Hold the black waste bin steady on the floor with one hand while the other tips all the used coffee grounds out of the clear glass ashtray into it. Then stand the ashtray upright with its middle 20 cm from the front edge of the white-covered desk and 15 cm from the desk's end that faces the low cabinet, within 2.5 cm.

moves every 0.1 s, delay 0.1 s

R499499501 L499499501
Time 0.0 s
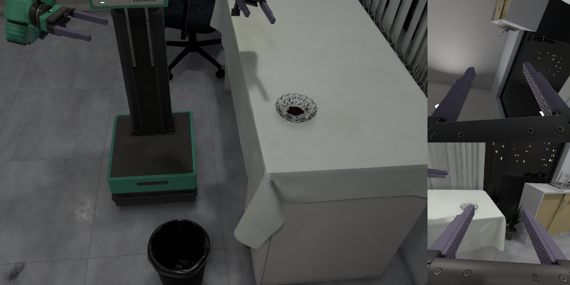C546 R423641491595507470470496405080e348678565 L535651526526507404589538527080e521582554

L500500501
L502501502501499501500
L504503504502498502500e499501495
L506506507504497503500e499504491
R500500501 L510509509505496504500e498505488
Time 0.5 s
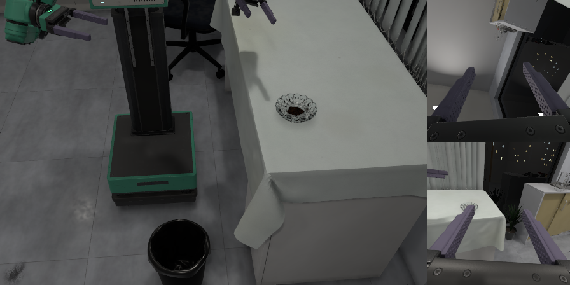C546 R423641491595507470470496405080e348678565 L536652527527509404588539528080e520582553

L513510511506494505500e497506485
L515511513508493505500e495507482
L517512516509492506500e495509480
L520513519509490506500e495513478
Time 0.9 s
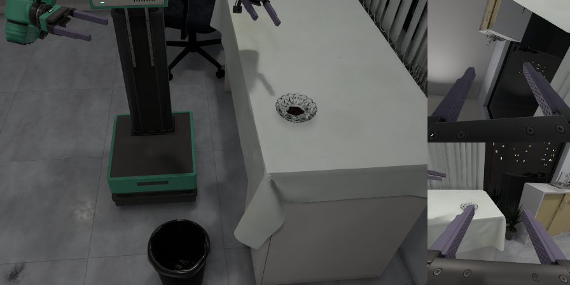C546 R423641491595507470470496405080e348678565 L541657531534521408582541539080e519585546

L522512521509488506500e494516475
L524509523509487506500e493519474
L525506524509487505500e492523473
L526504524508486504500e491528473
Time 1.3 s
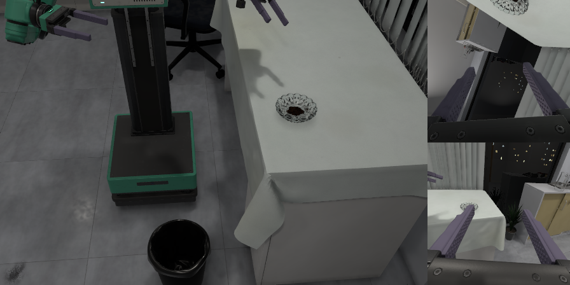C546 R423641491595507470470496405080e348678565 L551662540545537419570542558080e516592536

L527501523508486503500e490532475
L527497521507487502500e489536475
L526494518506487501500e488542478
L525492514504488499500e487545480
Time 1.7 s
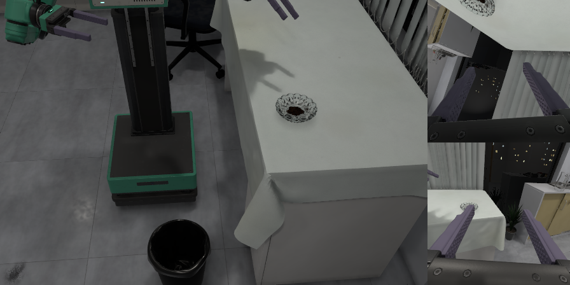C546 R423641491595507470470496405080e348678565 L564663549558549434554537575080e512606525

L524491509503489499500e486546485
L522491503502491499500e484549489
L519492497500493499500e484551494
L515495492499495500500e483553499
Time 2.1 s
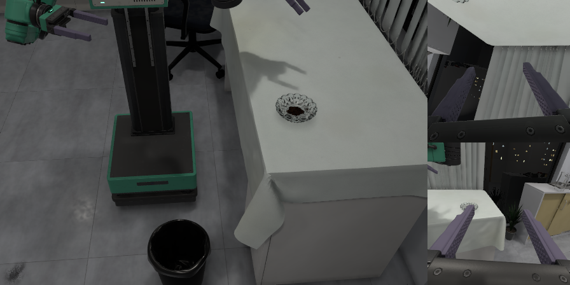C546 R423641491595507470470496405080e348678565 L574659553567552447542532585080e506627518

L512498487498496501500e482554506
L508503483497498503500e482552512
L504509481497499504500e482549518
L500515480496500506500e481547522
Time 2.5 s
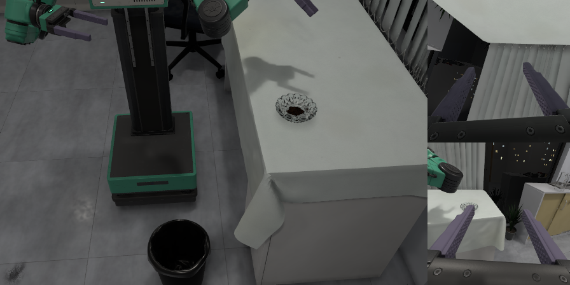C546 R423641491595507470470496405080e348678565 L580659546568554450536535587080e499650521

L496519479495500508500e482543526
L494522477493500510500e482539529
L491524474491500513500e483534532
L487527474490499515500e483529533
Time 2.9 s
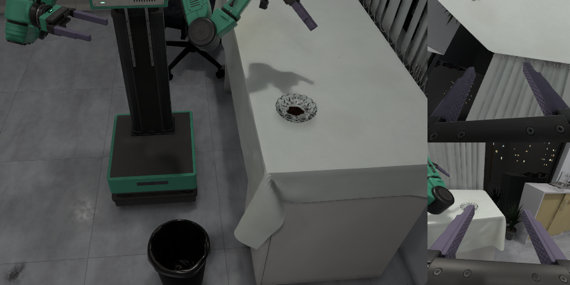C546 R423641491595507470470496405080e348679565 L579667536561558447530545584080e491669532

L484530477491499517500e484525533
L481531481492498518500e486521533
L479531485492497519500e486517532
L479530489493496519500e487513530
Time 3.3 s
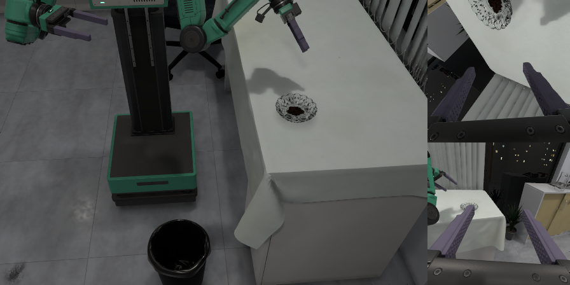C546 R423641491595507470470496405080e348679565 L572681526546565440514561578080e484681547

L480527492495496518500e489510528
L481525495496496516500e491507525
L482522497497496514500e492506521
L484518499498496512500e493504517
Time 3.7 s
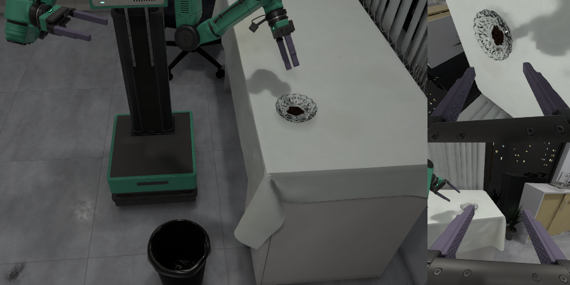C546 R423641491595507470470496405080e348678565 L563694522532572438491567573080e479686559

L487514500498497510500e495502513
L491510500498498508500e497501510
L495506501499498505500e499501506
L498502501
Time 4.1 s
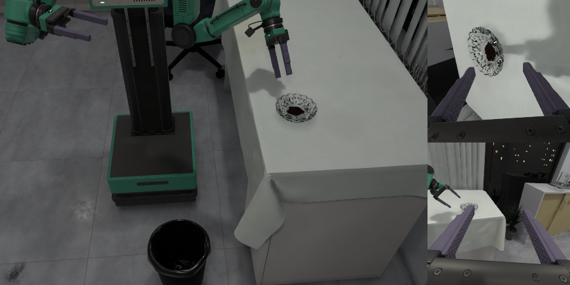C546 R423641491595507470470496405080e348678565 L557701521523574437476567571080e477687566

L499500501
hold
hold
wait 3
L500498502
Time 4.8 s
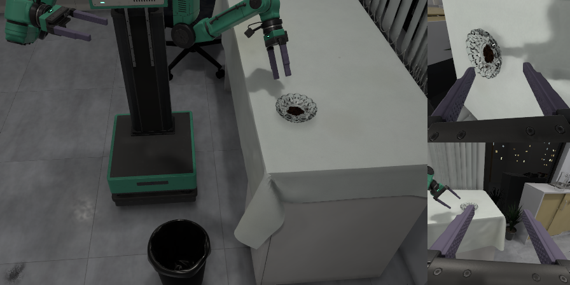C546 R423641491595507470470496405080e348679565 L557702521522575438475566570080e476687566

hold
hold
L502504496500500500460
L505509492500500500460
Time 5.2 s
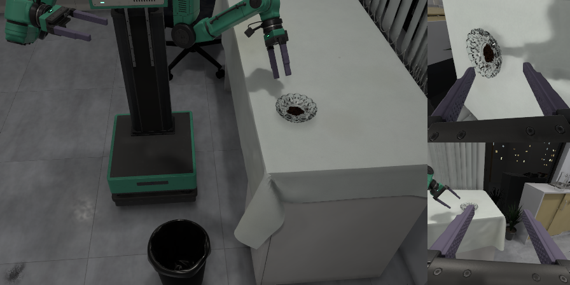C546 R423641491595507470470496405080e348679565 L557701522523575438475566570080e477687566

L507513489500500500460
L508514487500501500474
L507515487
L507516487
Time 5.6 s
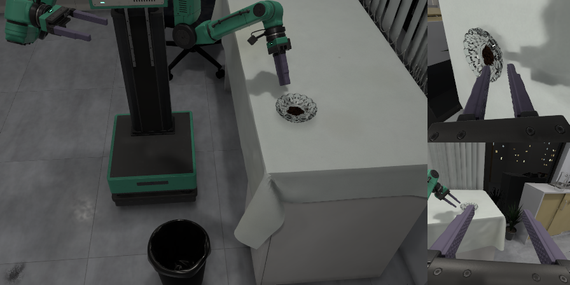C546 R423641491595507470470496405080e348679565 L560707516522575438475566571027e478687565

L505515488
L504512490
L503510492
L502507494
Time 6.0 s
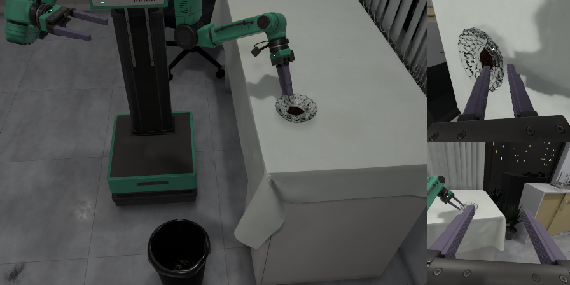C546 R423641491595507470470496405080e348679565 L562714511522575438475566571027e479687564

L501503497
hold
hold
L500500501500500500473
L500500501
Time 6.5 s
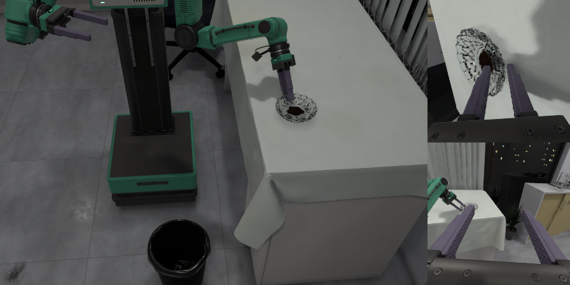C546 R423641491595507470470496405080e348679565 L563716509522575437475566571027e480687563

hold
hold
hold
hold
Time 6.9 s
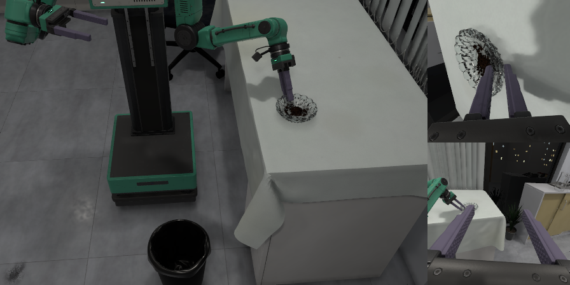C546 R423641491595507470470496405080e348679565 L563716509522575438475566571017e480687563

hold
R502507495501502501465 L499488500
R505516488502504503500 L497477499
R507523483503506504500 L492470492499503499500
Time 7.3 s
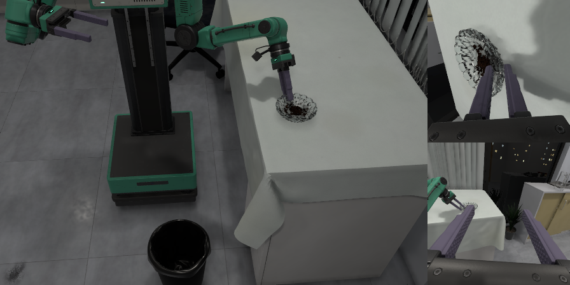C546 R424643490595508469469497405080e348679565 L562715509521576438475565571017e480686563

R507527479504507504500 L484469484499506499500
R508529477504508505500 L474477474499509500500
R509531476504508505500 L466489466498512500500
R509532475504508505500 L463495463498514500500
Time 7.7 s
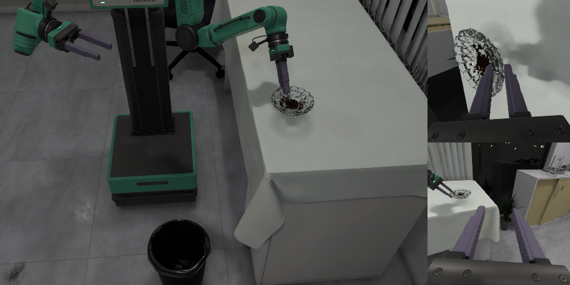C546 R428654481591516461460500408045e349679563 L556704502516576437481565574017e481686559

R509532475504509506500 L463497463498514500500
R509532476504509506500e510504490 L462498463498514500500
R509532476504509506500 L462498464498514500500
R509532476505509506500 L463497464499513500500
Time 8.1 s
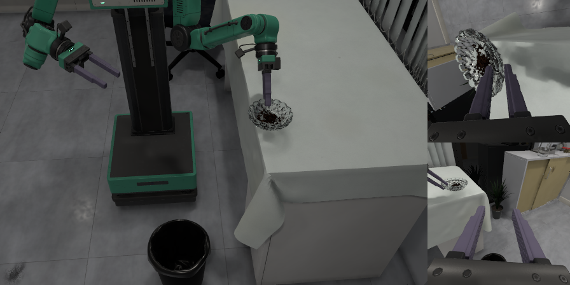C546 R432669469583526451449502414045e353680559 L539703485503576435497565576017e477685556

R509532476505509505500 L463498464499513500500
R509532476504509505500 L463498464498514500500
R509532476504508506500 L463497464498514500500
R509532476504508506500 L463497465498513500500
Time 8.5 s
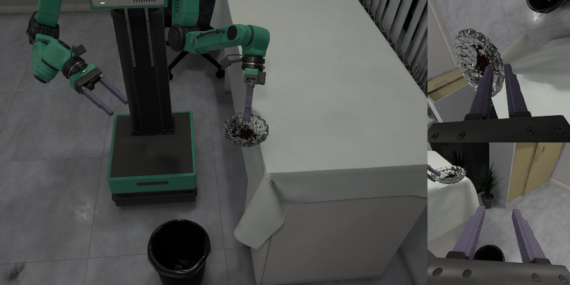C546 R437684458574536443438503421045e358682553 L522704469489576436513565575017e475683551

R509532476504509506500 L463498465498513501500
R509531476505509506500e526502486 L463497465498513501500
R509531477505509505500 L463497465498513500500
R509531477504509505500 L463497465498514500500
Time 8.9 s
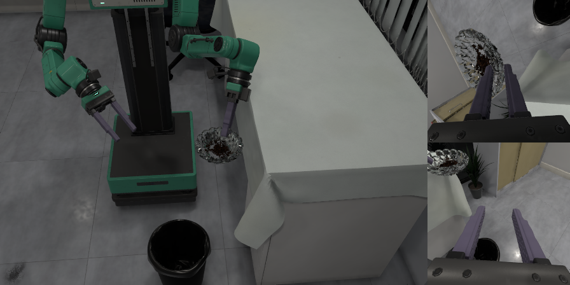C546 R441699446563546438429503430045e367683546 L506704453476576439528565571017e476679544

R508530478504508506500 L464497466499514501500
R507526481504507505500 L467497469499512501500
R506522484503507504500 L471497472498510501500
R505517487502506504500 L476496478498508501500
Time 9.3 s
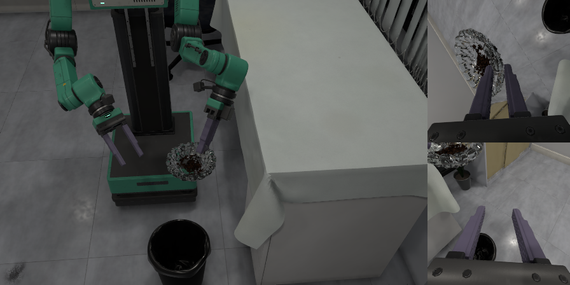C546 R445712436552555435421502438045e377681539 L490704437464576446542565564017e478673534

R504513490502504503500 L482496484498506500500
R502507496 L490496492498504501500
hold
hold
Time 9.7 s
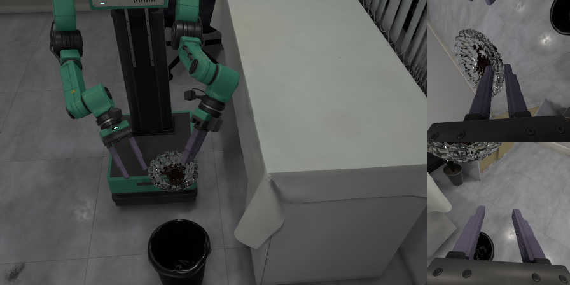C546 R446718431546558433418501443045e383679535 L481704430459576449548565559017e479667529

L500497502
hold
hold
R499498501 L499497501
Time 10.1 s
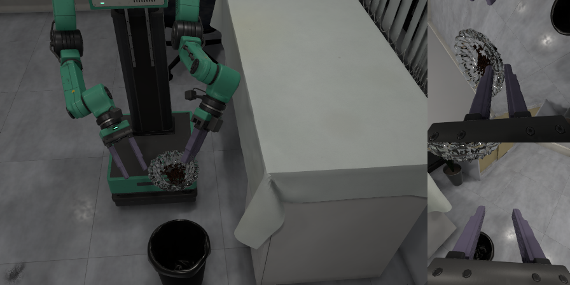C546 R446719432546559433418500443045e383679535 L482704430458575449548566558017e479667529

L499497501
R499498502
L499497501498500501500
hold
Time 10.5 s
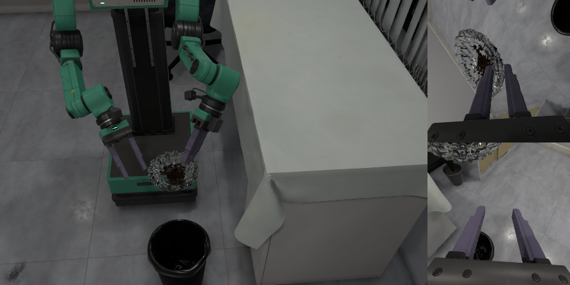C546 R446718431546559433418500443045e382679535 L481704430458575449548566558017e479667529

hold
R499500501 L499499502
R499503501e502504499 L499502502e500503498
R500507501e502510500 L500507501e501508498
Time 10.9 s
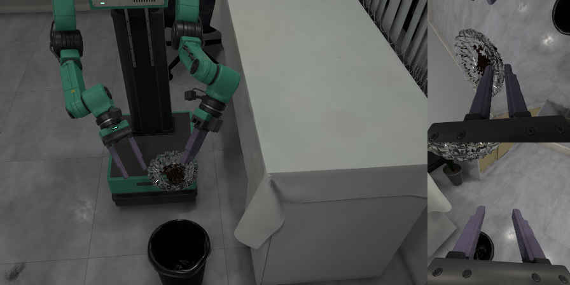C546 R446719431546559433418500443045e382679535 L481704429458575448547566558017e479668529

R500513501e501515499 L500512501e502513498
R499517501e501518499 L500516501e501517499
R499521501e501519499 L500520501e501519499
R500525502e501519498 L499523502e501520500
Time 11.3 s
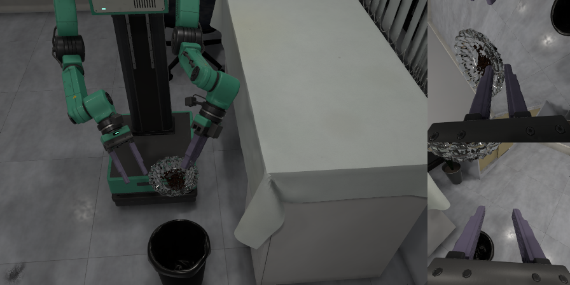C546 R446725431546559433418500443045e383685535 L481710429458575449547566558017e478674529

R500522502e500519498 L499520502e501519500
R499518501e500519498 L500517501e501518499
R499518501e501519499 L500516501e502518499
R500517501e501519499 L500516501e502519499
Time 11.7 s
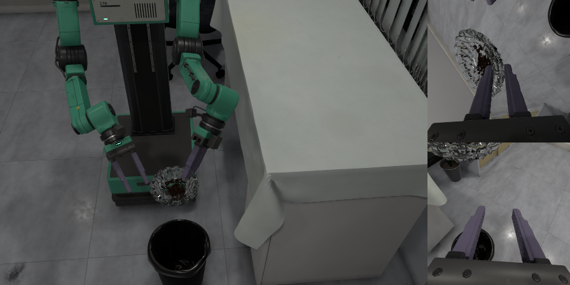C546 R446735432546559433418500443045e383694535 L481720429458575449547566558017e478683529

R500518501e500519499 L499517501e501519499
R500517501e500519499 L499516502e500519499
R499518501e500519499 L499517502e501519499
R499518502e500519499 L500517501e501518499
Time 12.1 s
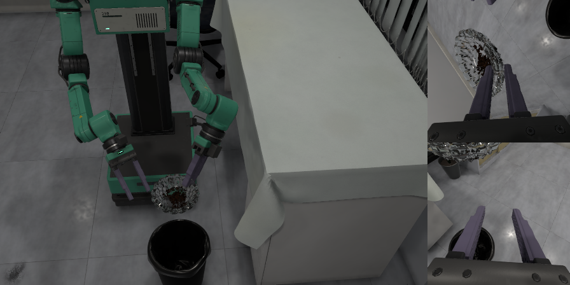C546 R446744431546559433418500443045e383703535 L481729430458575449547566558017e478691529

R500517501e500519499 L500516501e501518499
R500518501e501519499 L499516501e501519499
R500519501e501519499 L500518501e501519499
R500518501e500519499 L500517501e501519499
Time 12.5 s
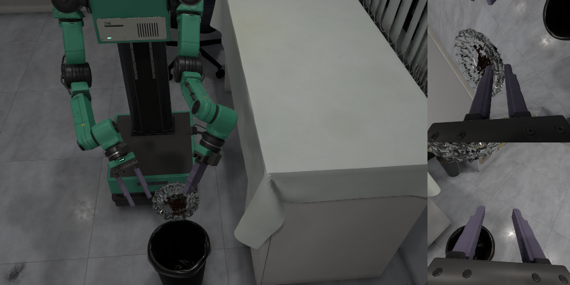C546 R446753431546559433418500443045e383712535 L481738429458575449547566558017e478700529

R500517501e500519499 L500516501e501519499
R499518501e500519499 L499516502e501519499
R499519501e500519499 L499518502e501519499
R499519501e500519499 L499518501e501519499
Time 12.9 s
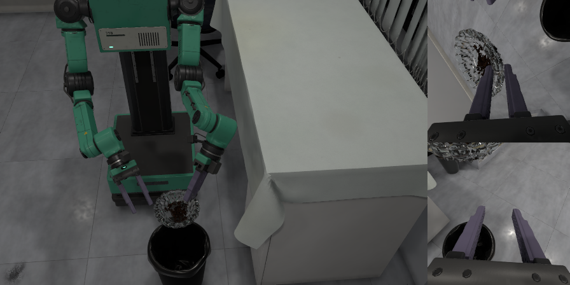C546 R446761432546559433418500443045e383721535 L481747430458575449547566558017e479709529

R500518501e501519499 L500517501e501519499
R500518501e501519499 L500516501e501519499
R500518501e500519499 L500517501e501519499
R499516501e500520499 L500515501e501518499
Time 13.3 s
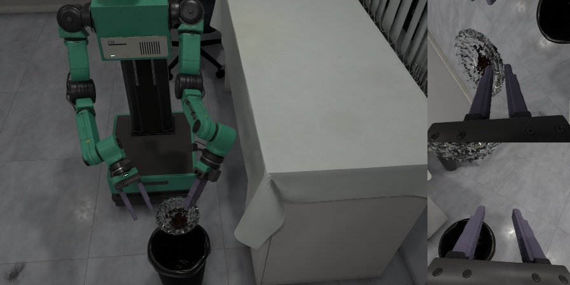C546 R446770431546559433418500443045e383729535 L481756430458575449547566558017e479718529

R499511501e500519500 L500510501e501517498
R500506502e500512499 L499504501e501511498
R500501501
hold
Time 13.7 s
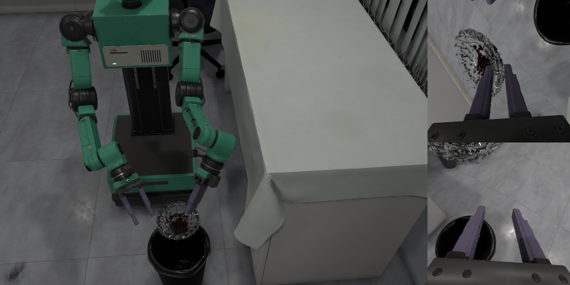C546 R446776432546559433418500443045e383737535 L481761429458575449547566558017e479725529

hold
L500499501
hold
L500498501
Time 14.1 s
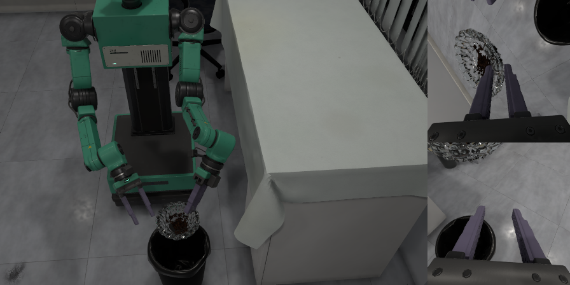C546 R446776432546559433418500443045e383737535 L481762430458575449547566558017e478725529

R500502501e501503499 L500500501e501502499
R500507501e501508499 L500505501e501507499
R499512501e500513499 L500510501e501512499
R499515501e500517499 L499515501e500517499
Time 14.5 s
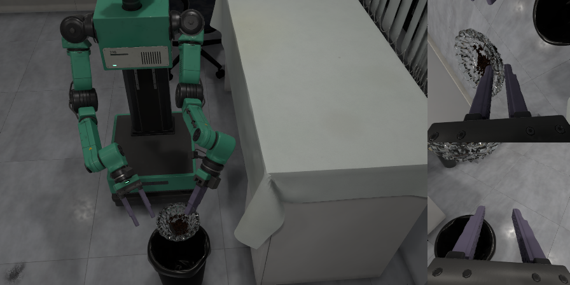C546 R446779432546559433418500443045e383739535 L481764430458575449547566558017e479727529

R500519501e501519499 L499519501e501519499
R500524501e501519499 L500522501e501520500
R500523501e501519499 L500521501e501520500
R500519501e500519499 L500518501e501519500
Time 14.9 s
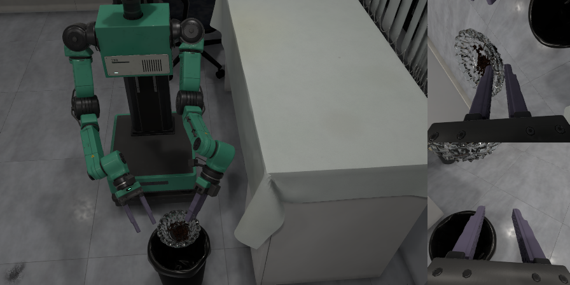C546 R446789432546559433418500443045e383747535 L481774430458575449547566558017e479735529

R500518501e500519499 L500517501e501519499
R499518501e500519499 L500517501e501519499
R499517501e500519499 L499516501e501519499
R500518501e501519499 L499517501e501519499
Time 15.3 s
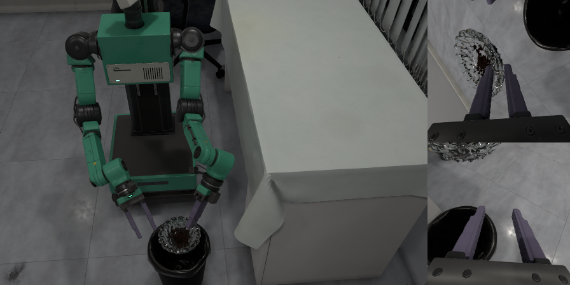C546 R446798432546559433418500443045e383756535 L481783430458575449547566558017e479744529

R500518500e501519499 L500517501e501519499
R500519500e501519499 L500518501e501519499
R500518501e500519499 L500516501e501519499
R500519501e500519499 L499517501e501519499
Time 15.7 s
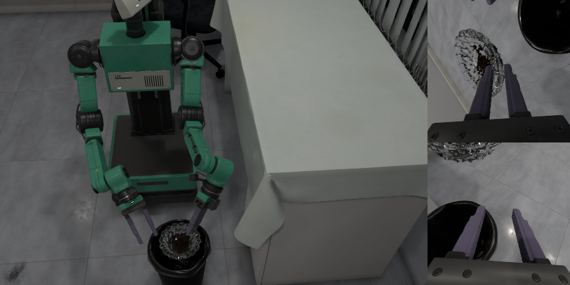C546 R446807432546559433418500443045e383764535 L481792430458575449547566558017e479753529

R499518501e500519499 L499517501e501519499
R500516501e500519499 L500516501e501519499
R500517501e500519499 L500516501e501519499
R500518500e501519499 L500517500e501519499
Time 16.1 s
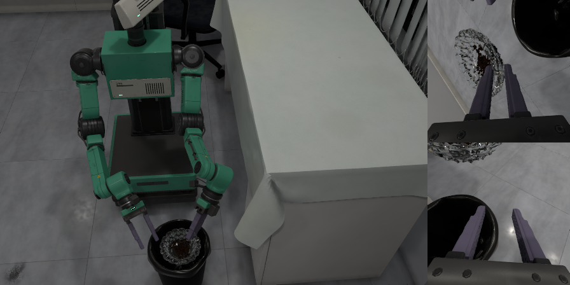C546 R446815432546559433418500443045e383773535 L481800430458575449547566558017e479762529

R499518500e501520499 L500517500e501519499
R500519501e500520500 L500517501e501520499
R500520501e500520499 L500518501e500520500
R500519501e500520499 L499518501e500520499
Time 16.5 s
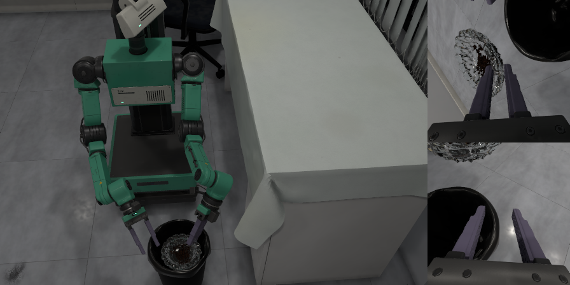C546 R446824432546559433418500443045e383782535 L481809430458575449547566558017e479770529

R500519501e500520499 L499517501e501520499
R499517501e500520500 L500516501e501519499
R499513500e500519500 L500512500e501518499
R500508500e500515499 L500507500e501514499
